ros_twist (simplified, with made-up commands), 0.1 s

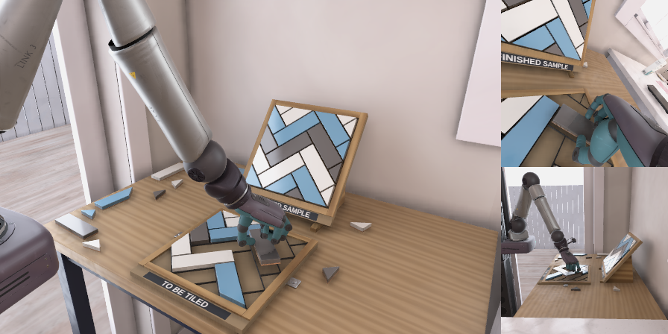R 424 -330 37, 1 1 -100, 58 -81 0, 21, tips 17 22 107, 17 70 108, 7 45 63, -10 43 56, -22 42 51. Base. Camera -192 -581 501, 84 38 -40, 41 -91 0

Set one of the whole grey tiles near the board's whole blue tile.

twist: {linear: {x: 0.001, y: 0.001, z: -0.033}, angular: {x: 0.07, y: -0.04, z: 0.00}}
gripper: {position: 0.006}
thumb: {thumb_x: 0.000, thumb_y: 0.000, thumb_z: 0.000}
index: {index_x: 0.000, index_y: 0.000, index_z: 0.000}
middle: {middle_x: 0.000, middle_y: 0.000, middle_z: 0.000}
ring: {ring_x: 0.000, ring_y: 0.000, ring_z: 0.000}
little: {little_x: 0.000, little_y: 0.000, little_z: 0.000}
cmd_vel: {linear: {x: 0.000, y: 0.000}, angular: {z: 0.00}}
